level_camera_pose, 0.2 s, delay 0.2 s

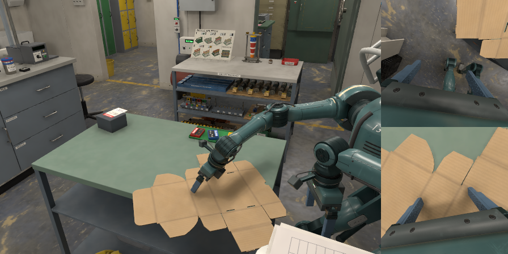R 29 688 892, -37 89 26, 58 0 81, 109. L 326 577 580, 1 100 -1, 4 1 100, 110. Base. Camera 706, -1 45 89, 100 3 0
R507672473463589526558500581109 L582644395501600499504501600110 B500500500

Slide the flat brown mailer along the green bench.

R515674476478594528581501559110 L581644395501600499504501600110
